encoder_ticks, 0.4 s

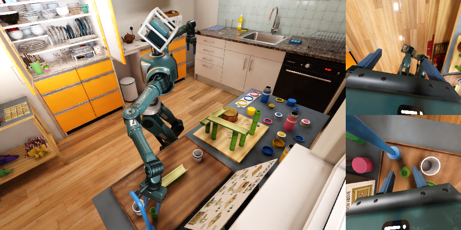R joints 103 122 -111 59 -109 66 -119, -3 -838 104, -16 -33 -93, -89 45 -1, 48. L joints 146 80 -110 119 -63 115 -116, 302 359 388, 1 0 -100, 34 -94 1, 110. Torso joints 366. Base. Camera 131 -1189 896, -2 79 -62, 100 -3 -6
3220,3433,782,2715,806,2799,692,48,3714,2958,793,3404,1329,3360,724,110,366,0,0,2048

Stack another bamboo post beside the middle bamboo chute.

3310,3417,647,2654,811,2728,691,48,3715,2958,794,3402,1330,3362,723,110,365,0,0,2048
